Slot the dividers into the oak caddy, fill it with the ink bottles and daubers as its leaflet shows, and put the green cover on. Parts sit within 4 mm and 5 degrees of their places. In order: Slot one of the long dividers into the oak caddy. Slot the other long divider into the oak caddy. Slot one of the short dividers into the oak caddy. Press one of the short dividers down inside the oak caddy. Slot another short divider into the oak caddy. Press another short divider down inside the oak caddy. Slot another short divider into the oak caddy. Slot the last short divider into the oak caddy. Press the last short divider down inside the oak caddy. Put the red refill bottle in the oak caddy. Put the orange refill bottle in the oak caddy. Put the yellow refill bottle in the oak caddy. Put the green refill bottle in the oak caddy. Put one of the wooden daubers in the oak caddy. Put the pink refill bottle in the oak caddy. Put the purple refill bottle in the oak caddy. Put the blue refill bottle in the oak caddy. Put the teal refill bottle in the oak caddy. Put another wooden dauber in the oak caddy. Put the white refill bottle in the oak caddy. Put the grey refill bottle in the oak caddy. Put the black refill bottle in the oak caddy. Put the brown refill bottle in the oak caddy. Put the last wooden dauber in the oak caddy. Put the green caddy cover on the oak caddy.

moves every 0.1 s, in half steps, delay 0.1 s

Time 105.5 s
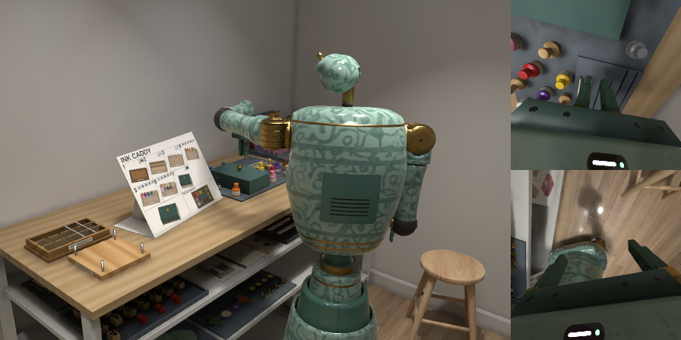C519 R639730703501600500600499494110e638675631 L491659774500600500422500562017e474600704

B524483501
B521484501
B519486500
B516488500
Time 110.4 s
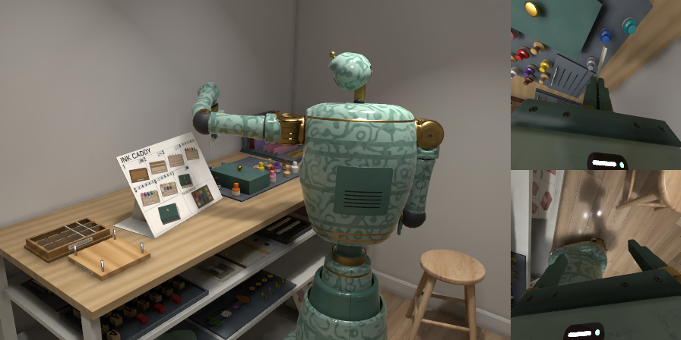C519 R650730717501600500600499494110e650675645 L452631752509596526405500532002e454595666

L422468433498478501500
L425476429498478501500
L425482425496478502500e495508457
L428488420496478502500e499512455
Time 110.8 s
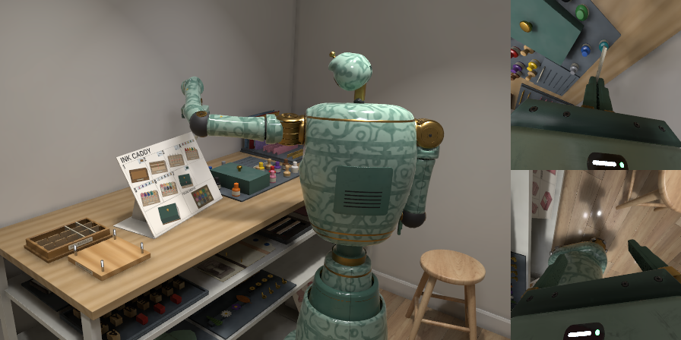C519 R650730717501600500600499494110e650675645 L437625739505596527402500518002e454595658

L433496417496478500500
L436502414496478500500
L440504412496478502500
L444506417498480501500
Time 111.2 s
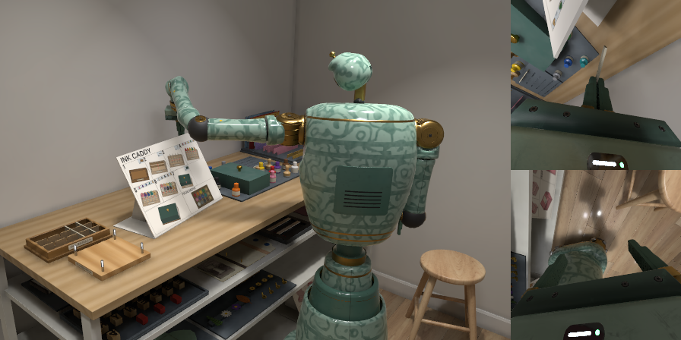C519 R650730717501600500600499494110e650675645 L422624721501597525400500502002e454597648

L451508425498480501500e504510464
L461506438498484501500
L469506452498488501500
L480504467497492499500
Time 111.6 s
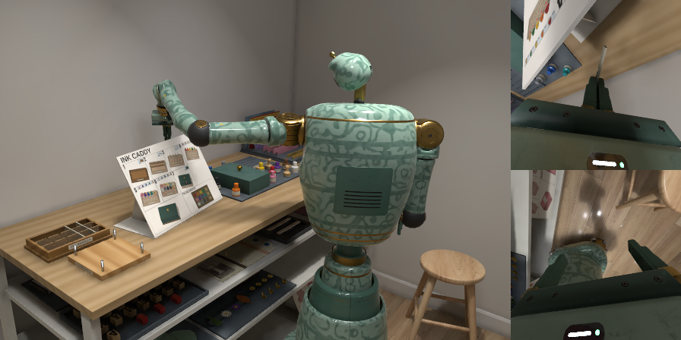C519 R650730717501600500600499494110e650675645 L412625705497597524401500488002e455599639

L488502481
L494500492
hold
hold
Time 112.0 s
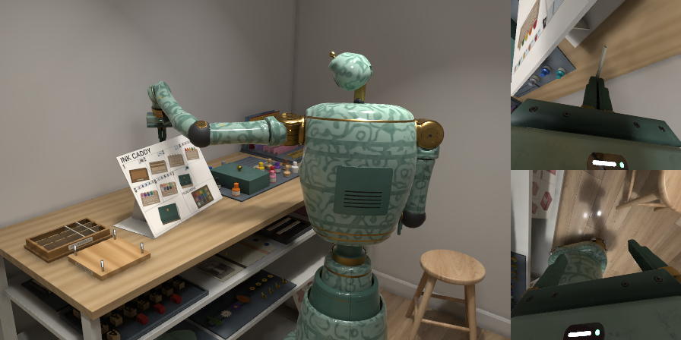C519 R650730717501600500600499494110e650675645 L408626700497597523401500484002e455599638

hold
B499501500
B496503500
B491507500
B485511499
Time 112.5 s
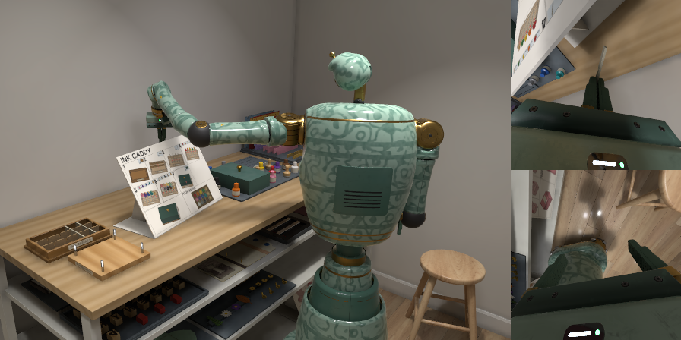C519 R650731716501600500600499494110e649675644 L408626700497597522401500484002e455599637

B481514499
B477517500
B473520500
B469523499
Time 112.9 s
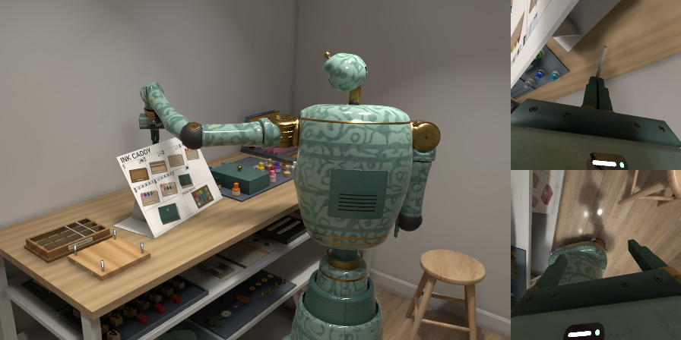C519 R644730709501600500600499494110e643675637 L402626693497597523401500484002e448599630

B467524499
B465526499
B464527499
B463527499
